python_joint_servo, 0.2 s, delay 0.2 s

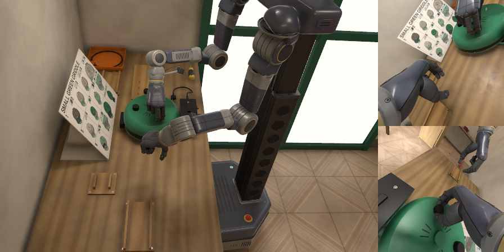R joints -25 17 5 81 32 -83 -66, 413 33 124, 0 -1 -100, 6 100 -1, 21, tips 14 28 124, 24 63 125, 6 64 125, -9 40 58, -21 40 53. L joints 23 15 5 91 34 -93 -67, 455 279 163, 0 0 -100, -72 70 0, 41, tips 15 -19 125, 24 -74 125, 6 -75 125, -10 -40 66, -21 -39 59. Torso joints 742. Base. Camera 544 1090 1092, -17 -70 -69, -98 17 8
right.servo_j([-0.438, 0.298, 0.094, 1.419, 0.556, -1.452, -1.154])
right.gripper.move(0.021)
right.move_thumb(0.014, 0.028, 0.124)
right.move_index(0.024, 0.063, 0.125)
right.move_middle(0.006, 0.064, 0.125)
right.move_ring(-0.009, 0.040, 0.058)
right.move_little(-0.021, 0.040, 0.053)
left.servo_j([0.409, 0.262, 0.089, 1.597, 0.590, -1.623, -1.166])
left.gripper.move(0.041)
left.move_thumb(0.015, -0.019, 0.125)
left.move_index(0.024, -0.074, 0.125)
left.move_middle(0.006, -0.075, 0.125)
left.move_ring(-0.010, -0.040, 0.066)
left.move_little(-0.021, -0.039, 0.059)
torso.move(0.742)
base.move(0.000, 0.000, 0.000)

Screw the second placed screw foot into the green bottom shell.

right.servo_j([-0.608, 0.092, 0.060, 1.648, 0.104, -1.105, -0.189])
right.gripper.move(0.006)
right.move_thumb(0.016, 0.038, 0.122)
right.move_index(0.023, 0.059, 0.124)
right.move_middle(0.006, 0.058, 0.124)
right.move_ring(-0.010, 0.041, 0.057)
right.move_little(-0.021, 0.041, 0.052)
left.servo_j([0.408, 0.263, 0.089, 1.596, 0.590, -1.621, -1.165])
left.move_thumb(0.015, -0.019, 0.124)
left.move_index(0.024, -0.075, 0.125)
left.move_middle(0.006, -0.074, 0.126)
left.move_little(-0.021, -0.039, 0.060)
